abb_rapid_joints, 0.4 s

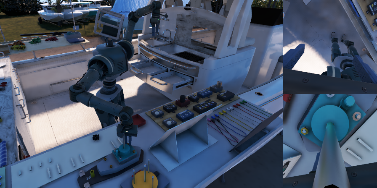R joints 43 86 -55 88 -92 78 79, 377 -554 91, 0 0 -100, -98 -21 0, 12. L joints -1 142 37 93 -32 109 -148, 312 276 536, 0 0 -100, 0 -100 0, 110. Torso joints 505. Base. Camera 689 -1257 865, -27 82 -51, 95 31 0
T_ROB_R: MoveAbsJ [43.0,86.2,-54.8,87.6,-92.5,78.1,78.9], vmax, fine, tool0;
T_ROB_R: g_MoveTo 12.3;
T_ROB_L: MoveAbsJ [-0.7,141.5,36.6,92.6,-32.4,109.0,-148.5], vmax, fine, tool0;
T_ROB_L: g_MoveTo 110.0;
Set_torso [505.1];
Set_base [0.0,0.0,0.0];

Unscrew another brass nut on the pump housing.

T_ROB_R: MoveAbsJ [42.2,86.1,-53.9,87.5,-92.5,78.3,86.0], vmax, fine, tool0;
T_ROB_R: g_MoveTo 27.6;
Set_base [-0.2,-0.1,0.0];
